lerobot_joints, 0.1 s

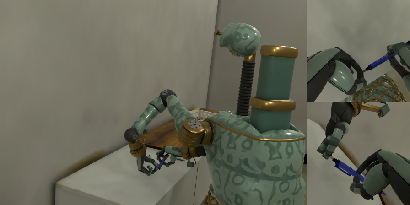R joints 79 -10 68 109 0 73 -83, 312 191 68, 40 36 -84, 55 64 53, 1, tips 14 29 90, 16 47 91, 5 38 53. L joints 114 -3 -54 125 -102 76 134, 253 230 59, -25 -85 -46, -40 -34 85, 0, tips 15 -33 90, 16 -42 92, 6 -36 58. Torso joints 261. Camera -885 699 588, 92 -35 -19, -34 -94 8
{"right_j1.pos": 79.4, "right_j2.pos": -9.6, "right_j3.pos": 68.4, "right_j4.pos": 108.9, "right_j5.pos": 0.4, "right_j6.pos": 72.6, "right_j7.pos": -83.5, "right_grip.pos": 1, "right_thumb_x.pos": 13.9, "right_thumb_y.pos": 28.9, "right_thumb_z.pos": 90.4, "right_index_x.pos": 15.5, "right_index_y.pos": 46.7, "right_index_z.pos": 91.3, "right_middle_x.pos": 5.4, "right_middle_y.pos": 37.8, "right_middle_z.pos": 52.9, "left_j1.pos": 114.5, "left_j2.pos": -2.6, "left_j3.pos": -54.1, "left_j4.pos": 124.7, "left_j5.pos": -101.9, "left_j6.pos": 76.0, "left_j7.pos": 133.8, "left_grip.pos": 0, "left_thumb_x.pos": 14.5, "left_thumb_y.pos": -33.0, "left_thumb_z.pos": 90.3, "left_index_x.pos": 16.1, "left_index_y.pos": -42.4, "left_index_z.pos": 91.8, "left_middle_x.pos": 5.6, "left_middle_y.pos": -36.3, "left_middle_z.pos": 57.7, "t1.pos": 261.2}

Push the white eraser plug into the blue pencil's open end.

{"right_j1.pos": 79.3, "right_j2.pos": -9.7, "right_j3.pos": 68.4, "right_j4.pos": 108.8, "right_j5.pos": 0.4, "right_j6.pos": 72.7, "right_j7.pos": -83.5, "right_grip.pos": 1, "right_thumb_x.pos": 14.8, "right_thumb_y.pos": 35.4, "right_thumb_z.pos": 87.8, "right_index_x.pos": 16.6, "right_index_y.pos": 40.8, "right_index_z.pos": 88.0, "right_middle_x.pos": 5.4, "right_middle_y.pos": 37.8, "right_middle_z.pos": 52.8, "left_j1.pos": 114.6, "left_j2.pos": -3.0, "left_j3.pos": -54.0, "left_j4.pos": 124.6, "left_j5.pos": -101.8, "left_j6.pos": 76.1, "left_j7.pos": 134.2, "left_grip.pos": 0, "left_thumb_x.pos": 14.6, "left_thumb_y.pos": -34.5, "left_thumb_z.pos": 89.4, "left_index_x.pos": 16.8, "left_index_y.pos": -39.5, "left_index_z.pos": 90.0, "left_middle_x.pos": 5.5, "left_middle_y.pos": -36.3, "left_middle_z.pos": 57.6, "t1.pos": 261.2}
